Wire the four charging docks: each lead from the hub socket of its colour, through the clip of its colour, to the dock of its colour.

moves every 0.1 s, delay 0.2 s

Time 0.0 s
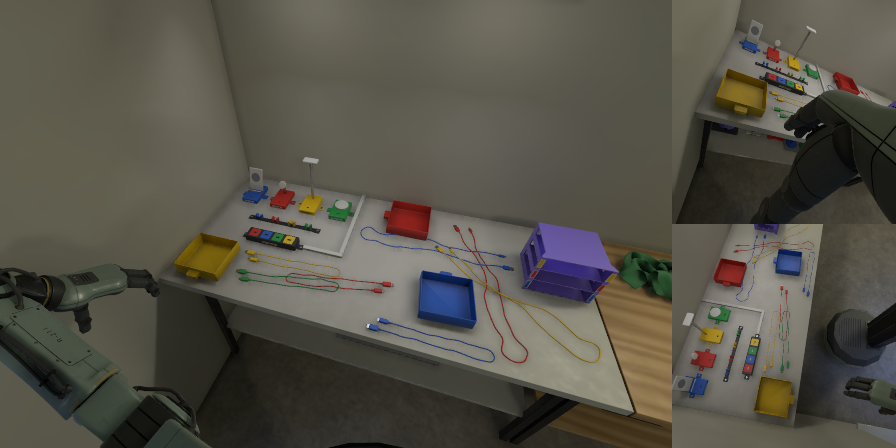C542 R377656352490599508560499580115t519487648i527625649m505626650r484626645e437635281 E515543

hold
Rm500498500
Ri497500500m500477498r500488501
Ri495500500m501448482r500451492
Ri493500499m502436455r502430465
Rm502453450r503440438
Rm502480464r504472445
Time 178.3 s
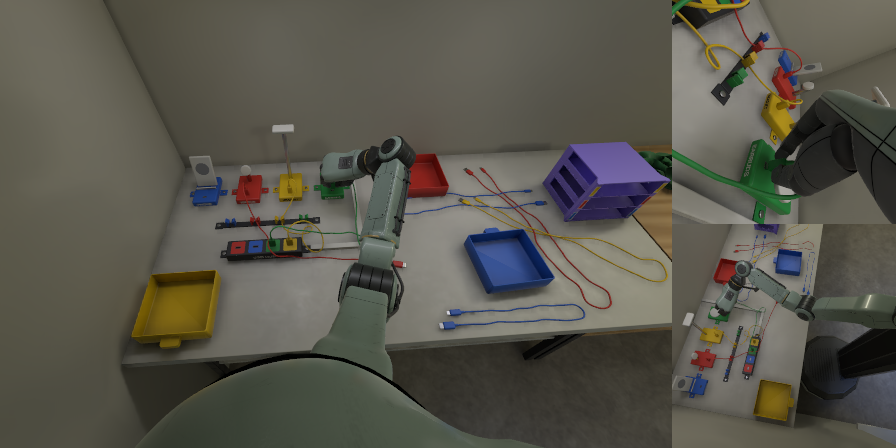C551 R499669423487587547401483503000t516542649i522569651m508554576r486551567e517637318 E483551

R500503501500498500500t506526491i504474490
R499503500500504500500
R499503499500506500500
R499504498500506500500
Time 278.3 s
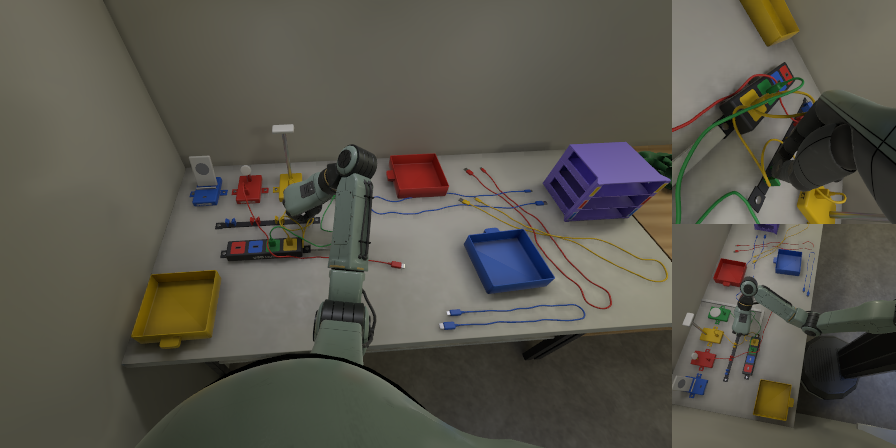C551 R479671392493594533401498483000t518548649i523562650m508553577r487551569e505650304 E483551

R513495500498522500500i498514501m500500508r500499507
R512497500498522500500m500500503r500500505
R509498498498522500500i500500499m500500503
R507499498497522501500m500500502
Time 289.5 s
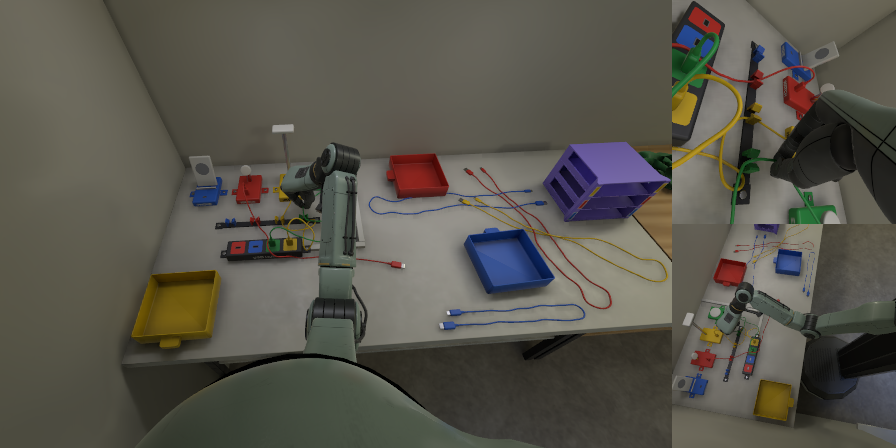C551 R477672405507597523407498537000t520548649i522563651m508554577r486551568e501649306 E483551

R499500500r500499502
hold
Rm500500501
R499500500
hold
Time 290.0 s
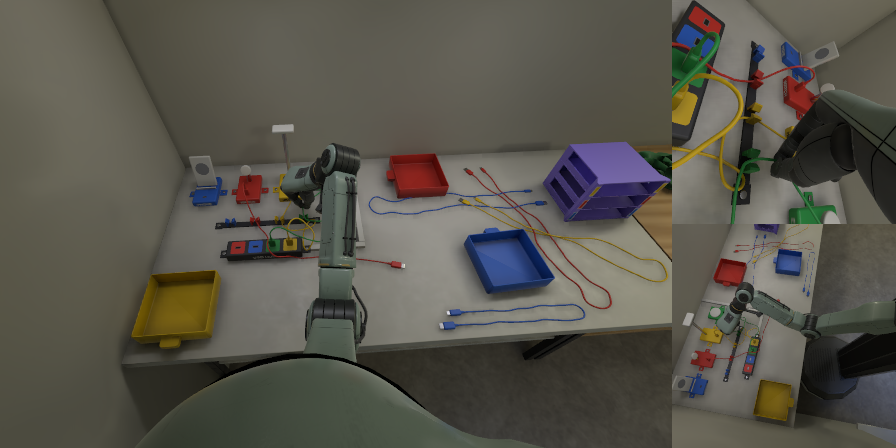C551 R477672405507597523407498537000t520549649i522564651m508554579r487550570e501649306 E483551

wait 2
R500502500501501499500
R499505499501503499500
R498507498502504499500t500508497i502490497
R498507498503505499500i501491497
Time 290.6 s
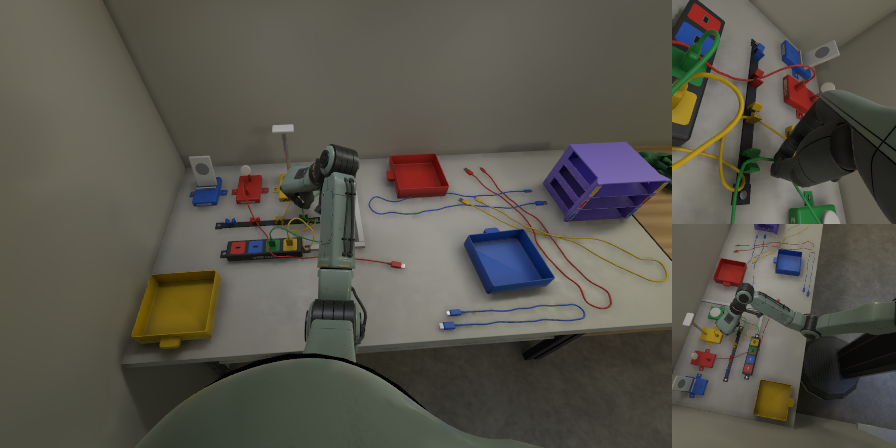C551 R477673405508597523408499539000t520549649i522564651m508554579r487550570e500649305 E483551

R499507498504504498500t500509497i502490497
R499506498505503497500t500511497i502489497m500500499r500501499
R499506497507502497500t500512496i502488496m500500498r500501498
R500505498508500497500t500513496i502487496m500500497
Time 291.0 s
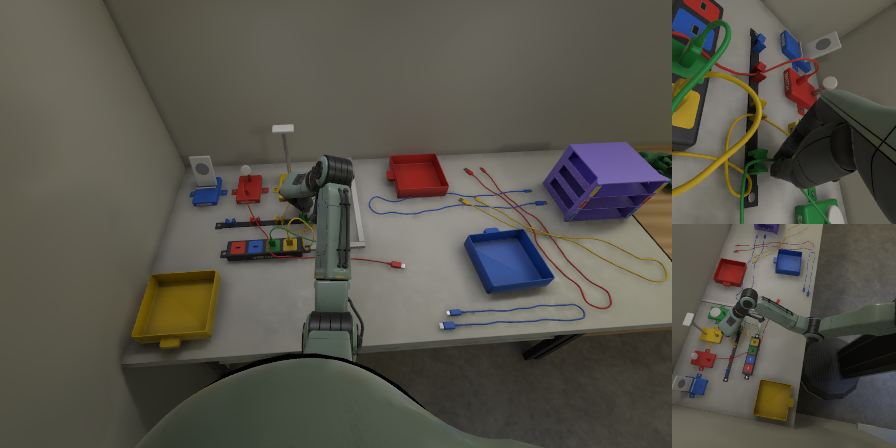C551 R477676405513595528411499545000t520548649i522563651m508554579r487550570e499653300 E483551

R500503498506499497500t500514495i502485495
R498502498505499497500r500500499
hold
Rt501515495
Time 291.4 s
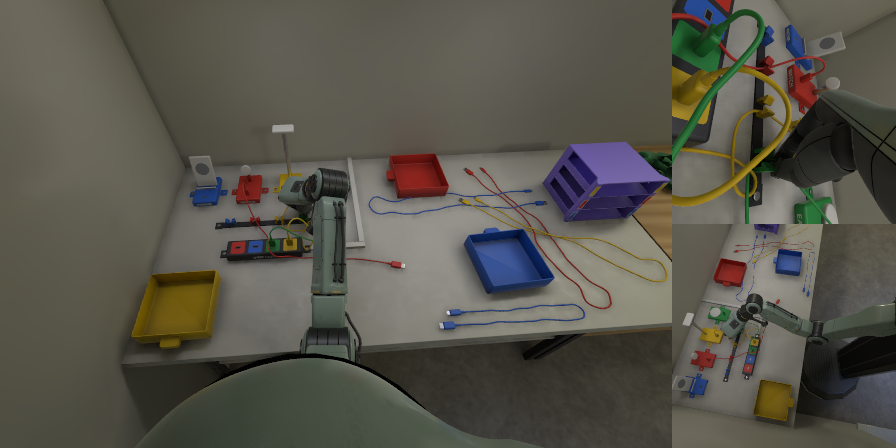C551 R477677405517591538410498544000t520548649i522562650m508554576r486551568e498656294 E483551

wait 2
R500501501
R500501503
R501501505500501500500
R503500506500502500500t500513496i502488496m500501499
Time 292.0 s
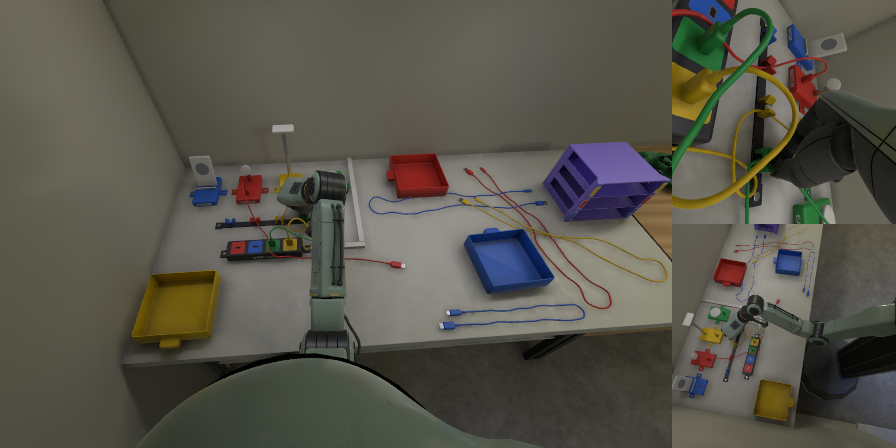C551 R477678405517591538410498544000t520548649i522562650m508554576r487551568e498656295 E483551

R505500505t501512496i502489496
R506500504500501500500t500511497i501490497
R505500503t500509497i501492497m500499501
R504500503500501500500i501492498m500499502r500500501
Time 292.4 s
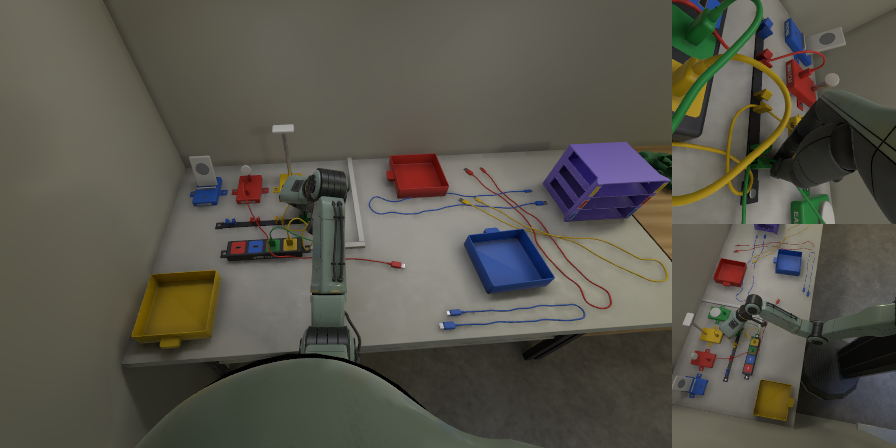C551 R479678407518591538411498546000t520548649i522562650m508554576r487551568e498655296 E483551

Rm500499503r500499502
hold
Rm500500502r500499502
hold
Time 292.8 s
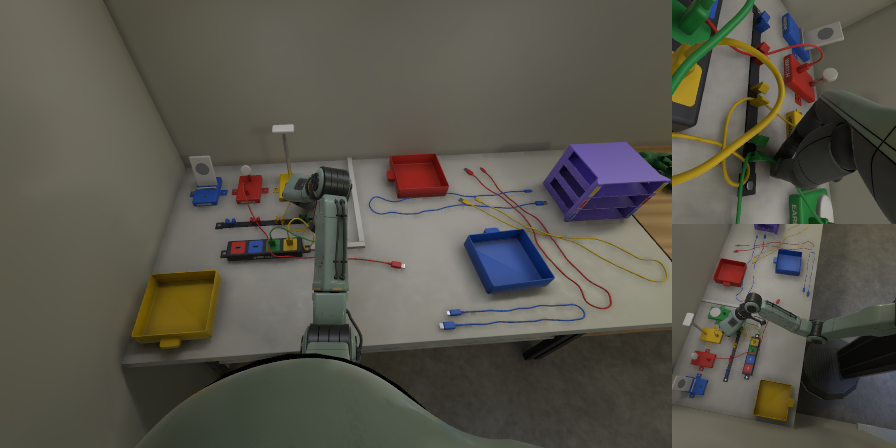C551 R480678408518591538412498547000t520548649i522564651m508553578r487551569e499655297 E483551

hold
hold
hold
R501500500
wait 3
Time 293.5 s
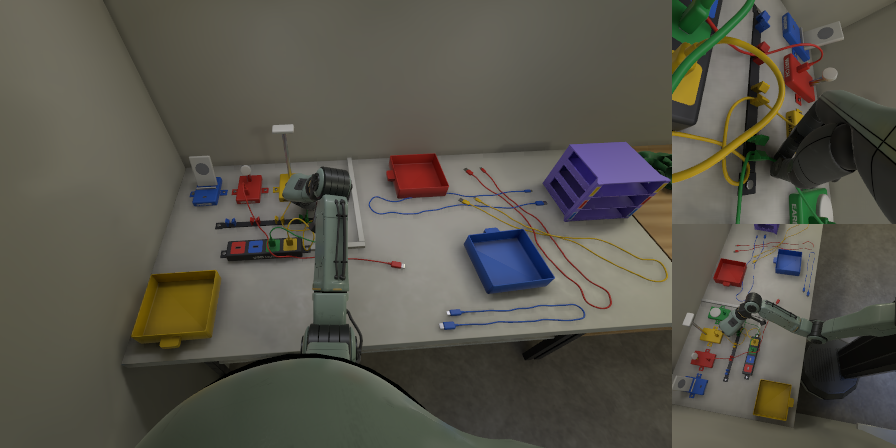C551 R480678408518591538412498547000t520548649i522564651m508553579r487550571e499655297 E483551

Rt500506498i501493498m500499501r500500501
Rt500497500i500502500m500499505r500499504
Rt499487500i498513500m500499509r500499507
Rt499485499i498516499m500500509r500499508
Rt500486499i498517498
Rt500493499
Rt500498500i499503500
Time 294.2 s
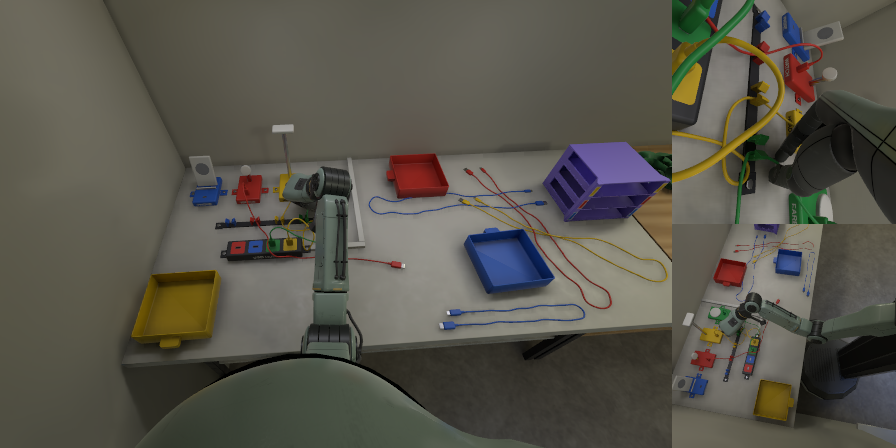C551 R480678408518591538412498547009t519536649i521575650m508552589r487549578e499655297 E483551

hold
Ri500498500
Ri500498500
hold
hold
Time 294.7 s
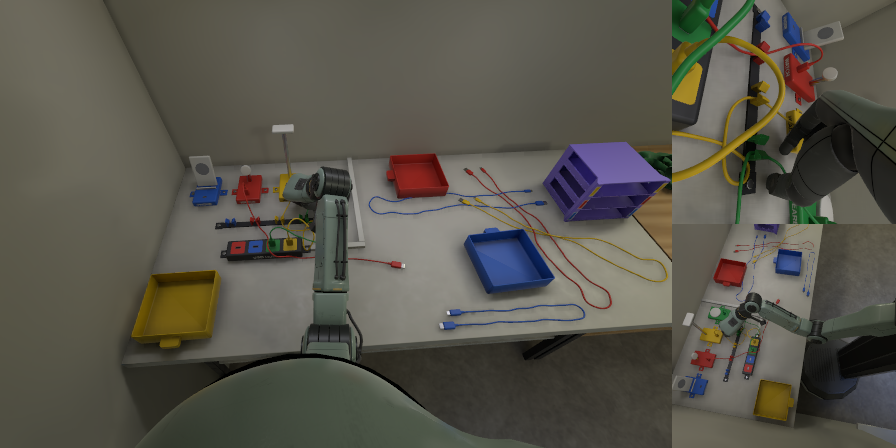C551 R480678408518591538412498547016t519532649i520580650m508552590r487549580e499655297 E483551

R500499500
R500497500
R500492500
R500487499
R500480498500501500500
R501471497500502500500
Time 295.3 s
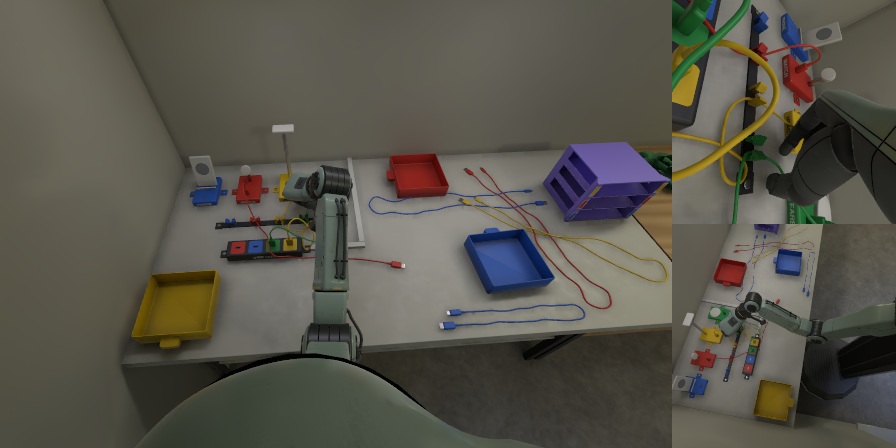C551 R480675408518591538412498547016t519532649i520580650m508552590r487549580e499655297 E483551

R502469496500503500500
R502473497500504500500
R501482498
R500492499
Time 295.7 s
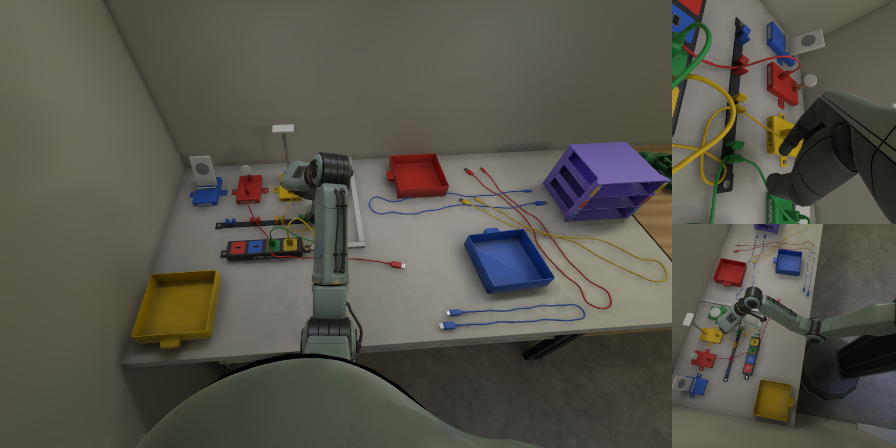C551 R481663407520591537413498550016t519532649i520580650m508552590r487549580e499653300 E483551

R500498500
hold
hold
R511496498500503499500
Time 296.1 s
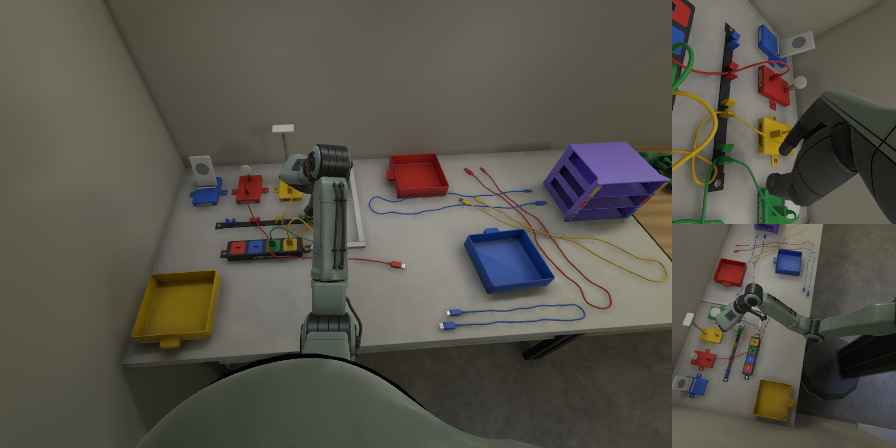C551 R481660406520591537414498551016t519532649i520580650m508552590r487549580e498652301 E483551

R523492497501505499500t501504499i501496499m500500499r500500499
R534489495502507499500t500501500i500499500m499500500r500499500
R541488492502509499500t500501500i500499500
R542493486501511499500t500504499i500496499m500500498r500500499
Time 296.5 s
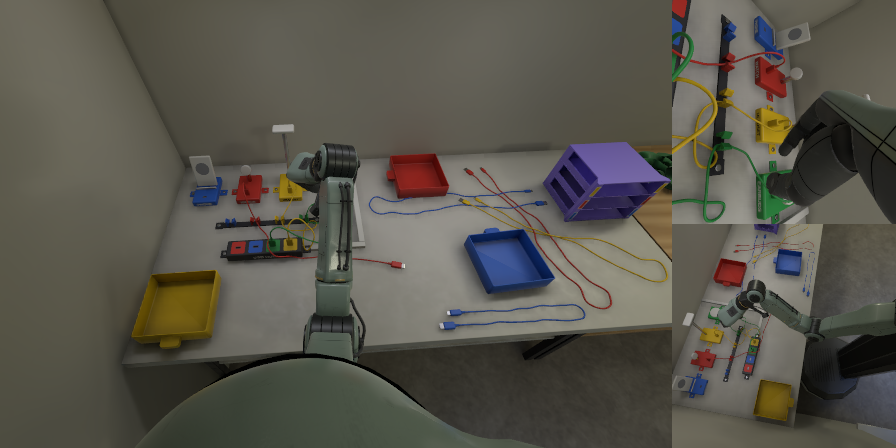C551 R490656405524590537418498557012t520534648i521578649m508552589r487548579e501653300 E483551

R542498480501513498500t500500501i500500501m501500500r500501500
R541501477501514498500t500501500i500499500
R540503475501515498500t500505499i500496499m500500499r500500499
R539504473501515498500t500501500i499500500m499500501r500500501
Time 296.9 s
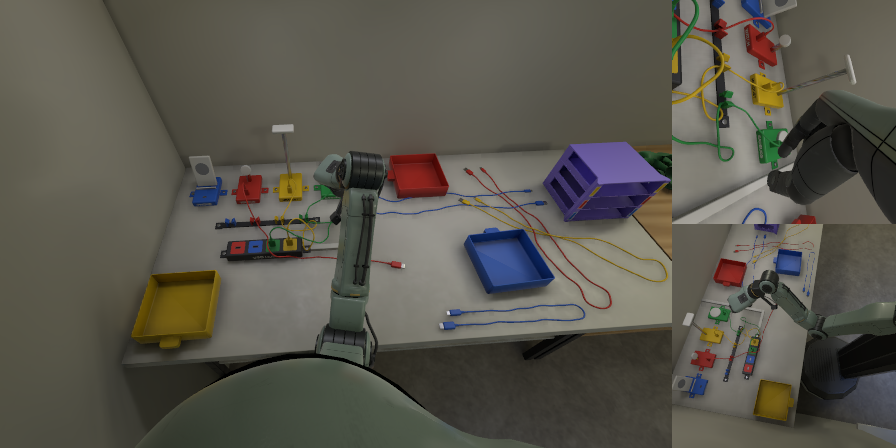C551 R510655397532589534430498571012t519534649i521578650m508552589r487549579e506657293 E483551

R538504473501514498500t500499500i500501500
R538506471500514499500t500497501r500500501
R536507469500514499500i500501500
R535507468500514499500
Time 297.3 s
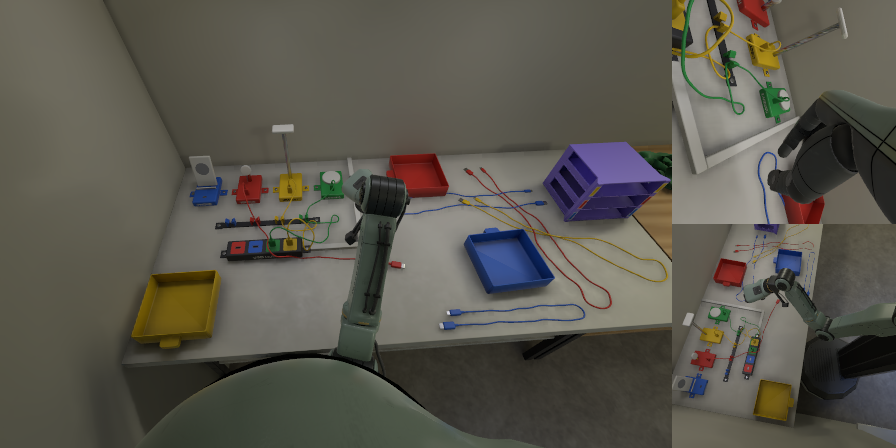C551 R528657384540588527447498585010t519535648i521577650m508552590r487549580e509661283 E483551

R535507467500513499500
R534508467500513499500
R534508468501513499500
R533509467500513499500
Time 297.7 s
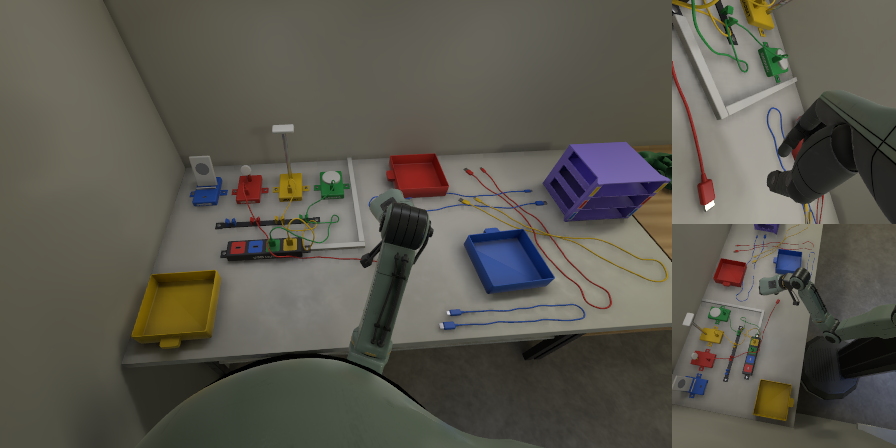C551 R544660369545587519466497594011t519535649i521577650m508552590r487549580e509665271 E483551

R531510465500512499500
R530511464500512499500
R528511464499511499500
R522509471499509499500
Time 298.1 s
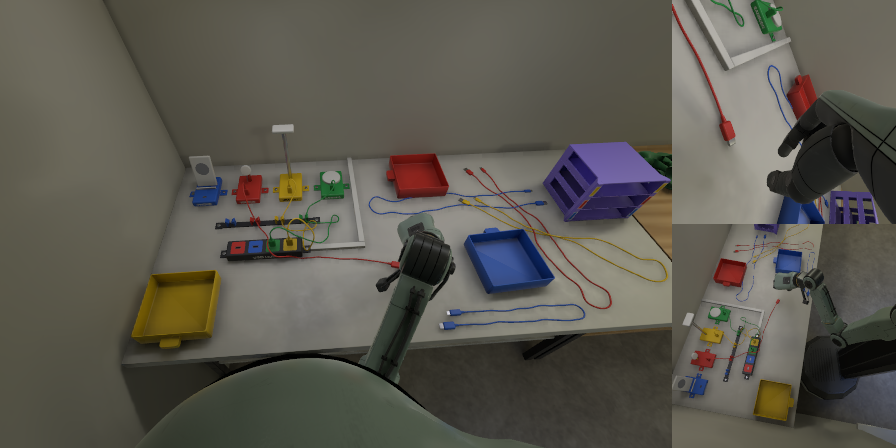C551 R558664354548587511484496599011t519535649i521577650m508552590r487549580e507668260 E483551

R516507479499507500500
R508504489
hold
hold
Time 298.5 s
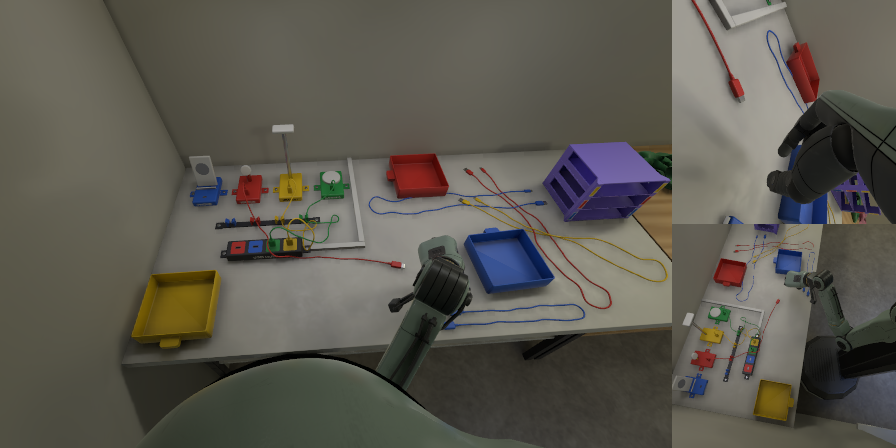C551 R566667344549587506494497600011t519535649i521577650m508552590r487549580e505669254 E483551

R500500501
hold
hold
B496500500
B485500500
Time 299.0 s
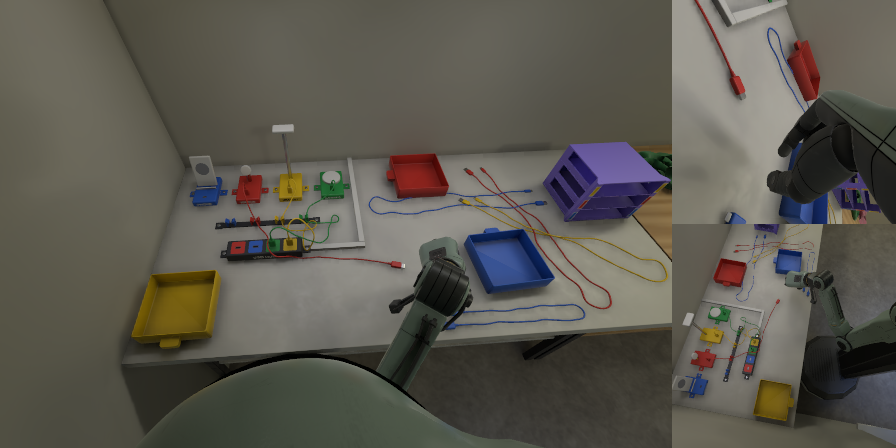C551 R566667344549587506494497600011t519535649i521577650m508552590r487549580e505669254 E483551

B472500500
R501498496501500500500 B463500500
B463500500
B472500500
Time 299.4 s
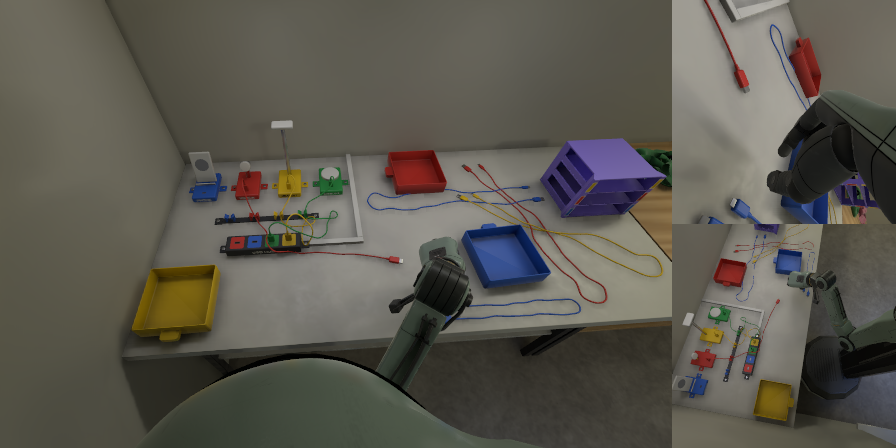C551 R566667343550587505494497600011t519535649i521577650m508552590r487549580e506668251 E483551

R499501503 B486500500
hold
hold
hold
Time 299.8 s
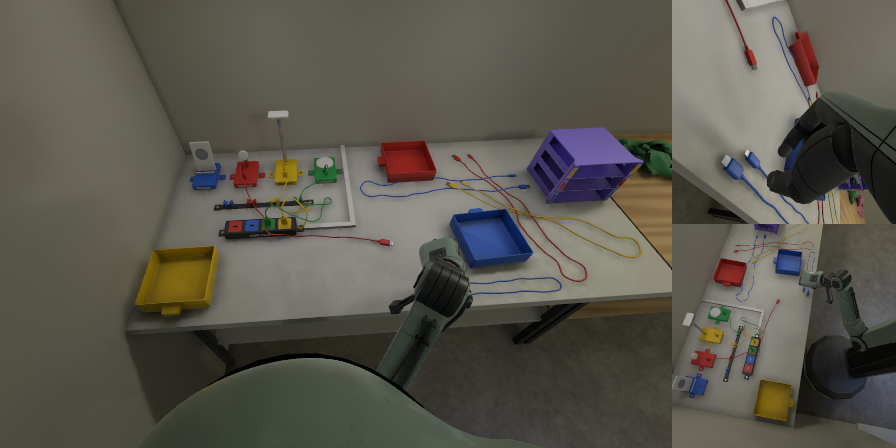C551 R566667344549587506494496600011t519535649i521577650m508552590r487549580e505669255 E483552

hold
hold
hold
R500503501500500496500
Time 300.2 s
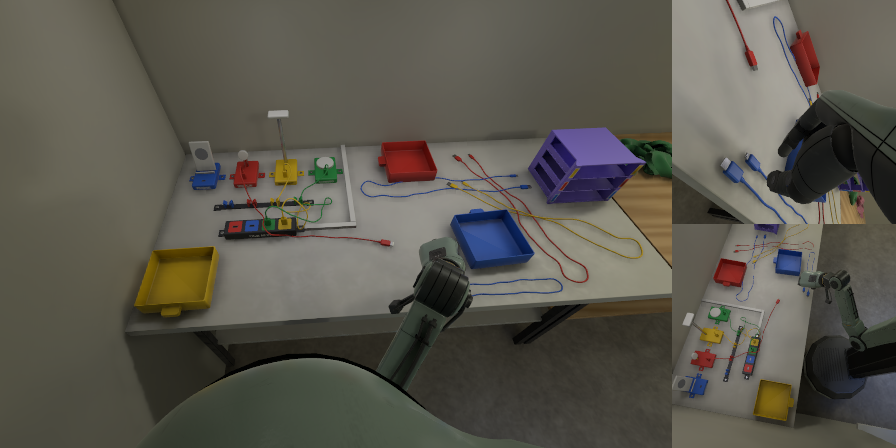C551 R566667344549587506494497600011t519535649i521577650m508552590r487549580e505669255 E483551

R500505501501500492500
R499508501501500488500
R498510502501501485500
R499511502502501484500
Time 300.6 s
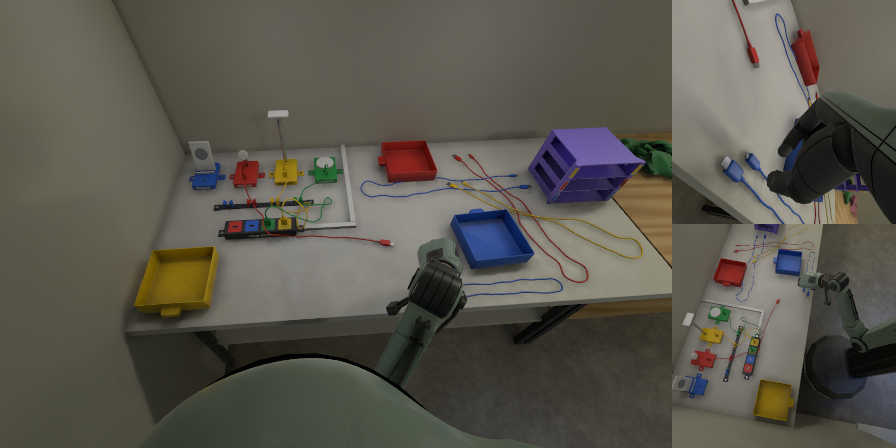C551 R566668344556582507494496600011t519535649i521577650m508552590r487549580e501669250 E483551

R499512502502500483500
R499512502502500484500
R499512502502500486500
R500513501501500490500
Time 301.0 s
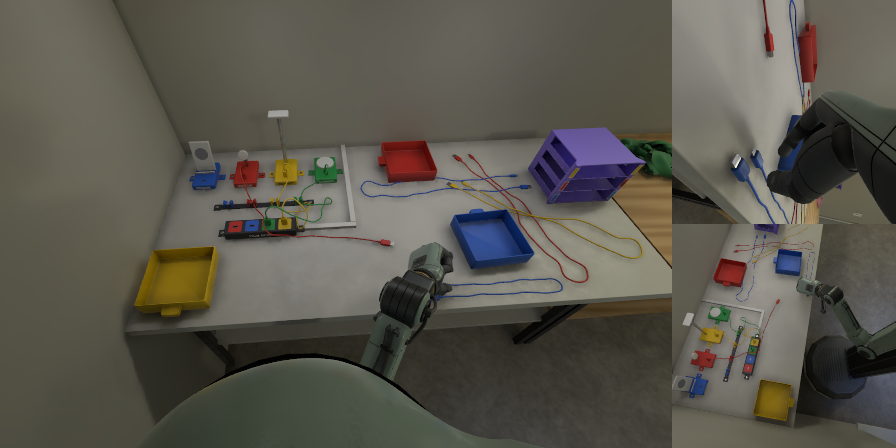C551 R567673345575566507494496600011t519535649i521577650m508552590r487549580e496669239 E483551

R500514501500500495500
R500512500
R500507500
R500504500
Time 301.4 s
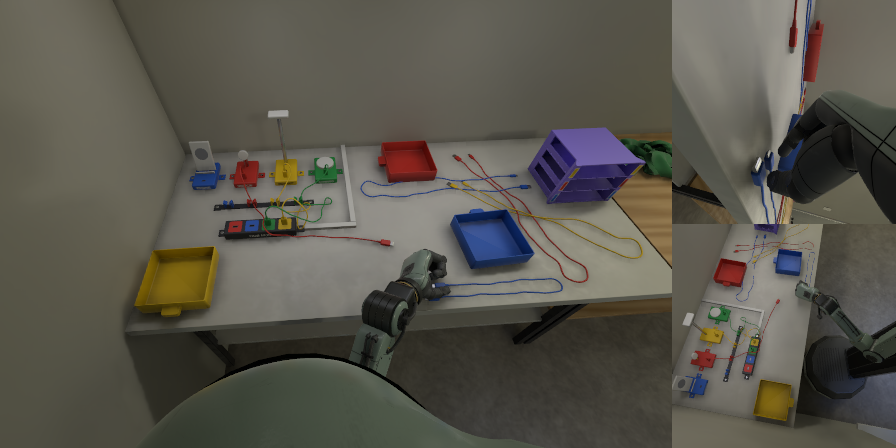C551 R567678346583556508494495600011t519535649i521577650m508552590r487549580e494669234 E483551

hold
hold
Rt503502500
Rt502506500i500496500
hold
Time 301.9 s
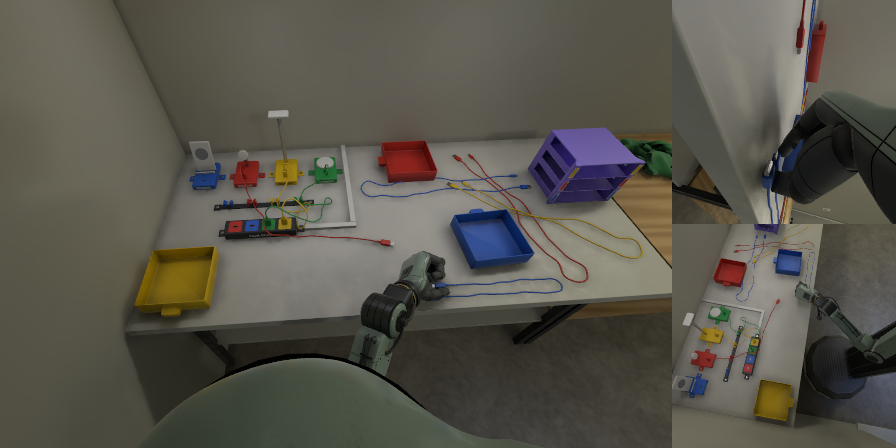C551 R567679346583556508494495600011t517535649i521577650m508552590r487549580e494669234 E483551

hold
Rt502505500i501495500
R500501500500500500500t502505500
Rt502505500i501495500
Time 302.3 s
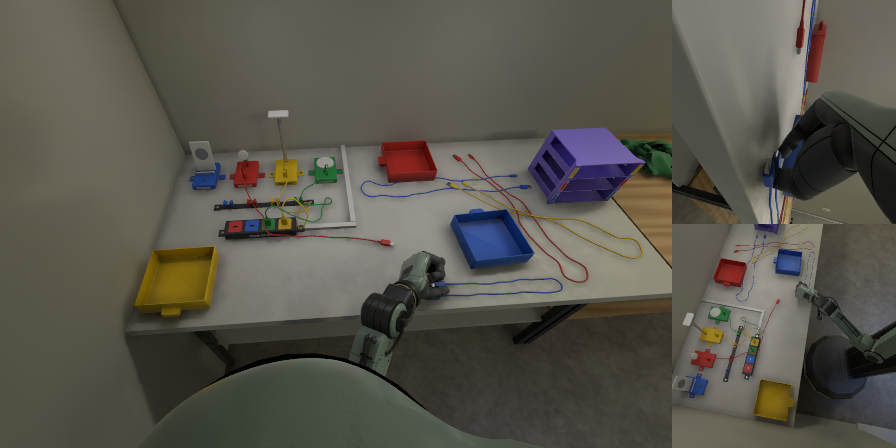C551 R567679346583556508494495600005t518540649i521575650m508552590r487549580e494669234 E483551

Rt501503500i500494500
Rt502505498i501494498m500500499r500500499
Rt502511496i502488496m500500496r500500496
Rt503516495i503484494
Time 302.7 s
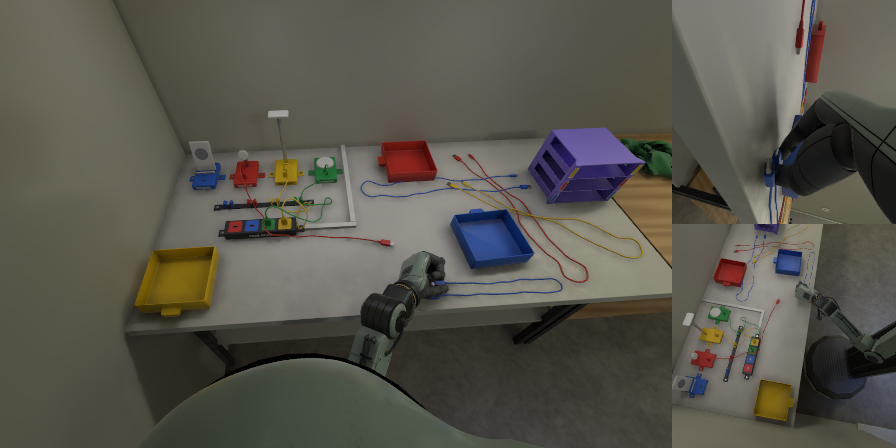C551 R567679346583555508493495600001t518542649i521572651m508552590r487549580e494669234 E483551

Rm500500496r500500496
R500502499m500500496r500500497
Rt502514495r500500497
Rm500500496r500500497
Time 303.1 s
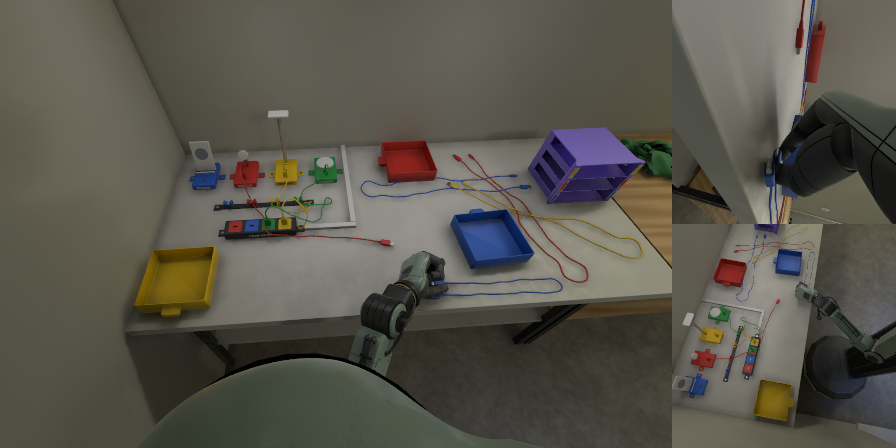C551 R567679346583555509493494600000t519544648i521572650m508553585r487549575e494669234 E483551

R500501499m500500496r500501497
R500496499
R499489500m500500496r500501497
R491480502500498501500t502512496i502486495r500501497
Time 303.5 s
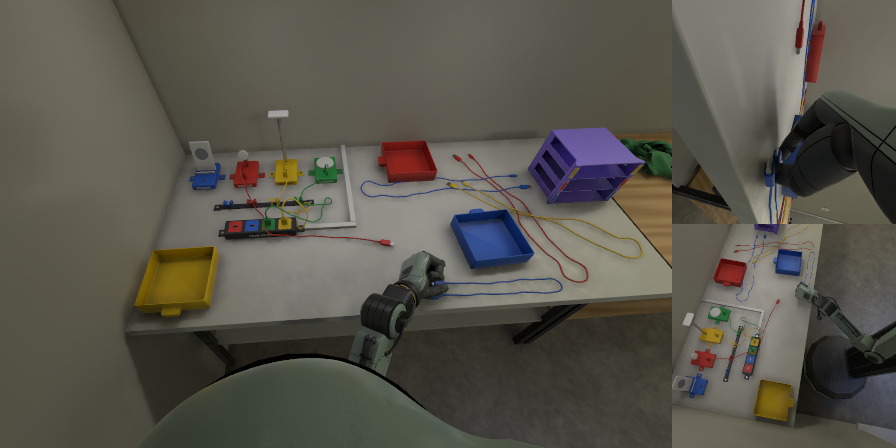C551 R567679346583555508493495600000t518544648i522572650m508553581r487549571e494669234 E483551

R480476504500495501500t502507498i501491497m500500497r500501497
R466481506499492502500t502506499i501493498m500501498r500501498
R456489508499490502500t502508498i501492498r500501499
R452493508499489502500t502511497i501490497
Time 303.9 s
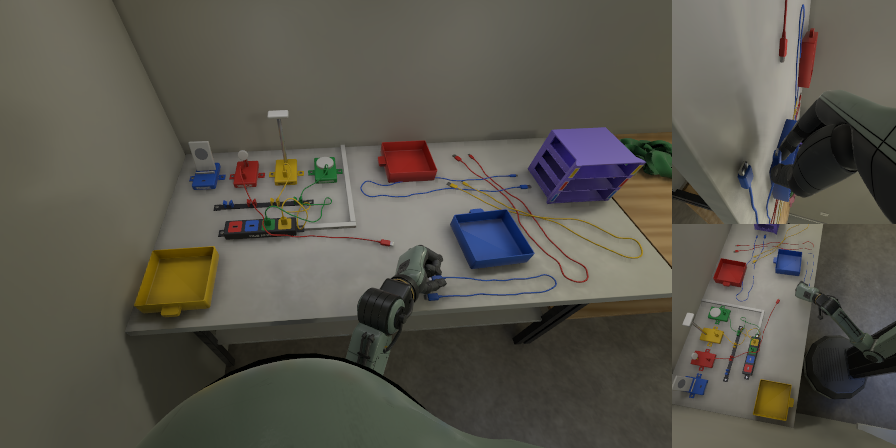C551 R560670347582556513488495599000t518543648i522571650m508553577r487551568e495669234 E483551

R451494508499489503500t502512496i502488496
R451495509499489503500t502513496i502487496
R451496509499489503500t502515495i502485495
R451496509499489503500
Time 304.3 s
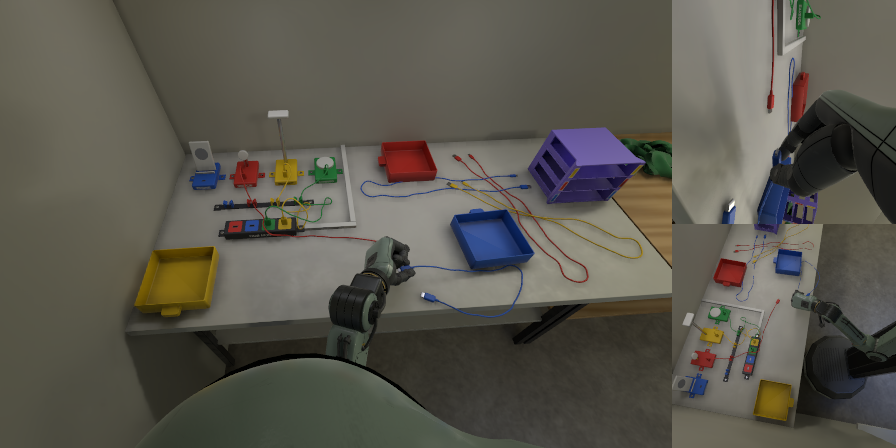C551 R539667351577559525472496596000t519543649i522571650m508554576r487551567e498668232 E483551

R451496509499489503500
R451497509499488503500
R451497509499488503500
R451497510499489503500
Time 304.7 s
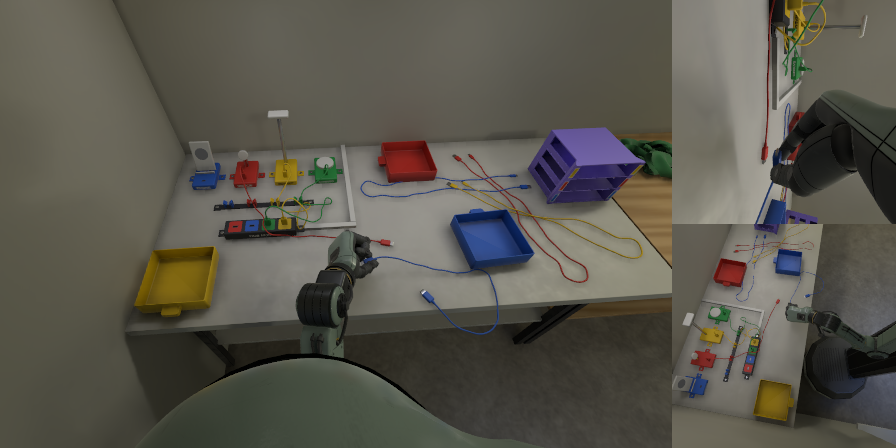C551 R516665355570562536457496590000t518544648i521571650m508554576r487551567e500669234 E483551

R451498510498489503500
R451498510498488503500
R451498510498488503500
R451498510498488503500
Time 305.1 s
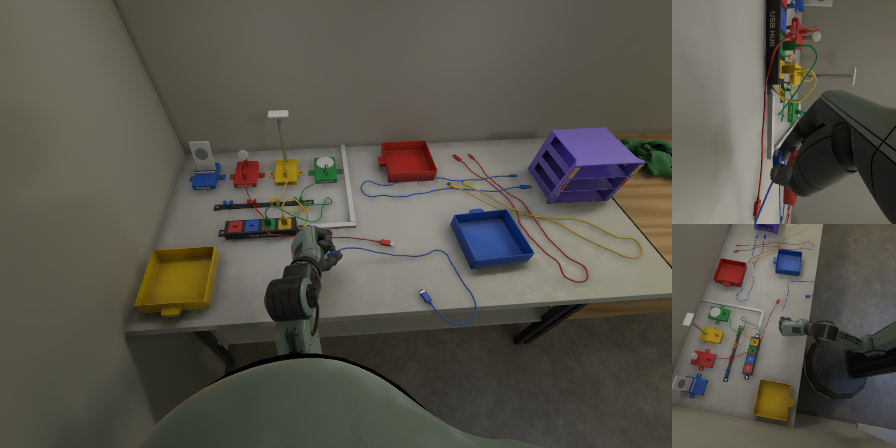C551 R494664360561565546442496582000t518544648i521571650m508554576r487551567e500669241 E483551

R451499510498488502500
R451500510498489502500
R451500510498489503500
R451499510498488503500
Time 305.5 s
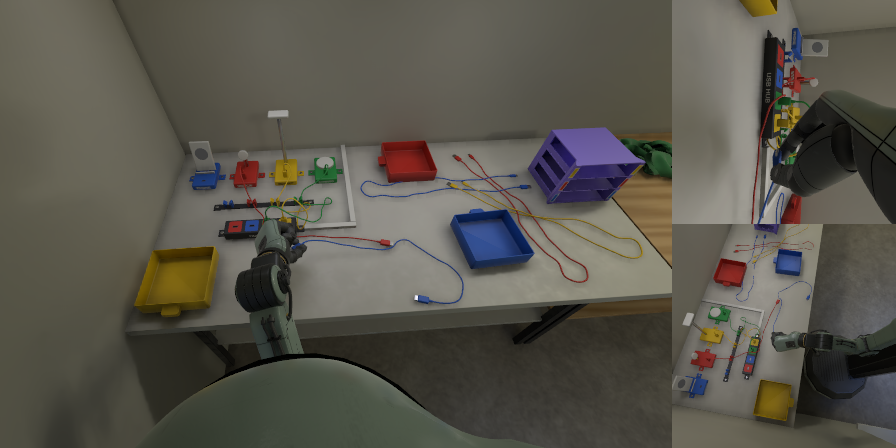C551 R472663364550568554429497570000t518544648i521571650m508554576r487551567e496669250 E483551

R452499510498488502500
R452501510498488502500
R451501510498488502500
R452502510498489502500
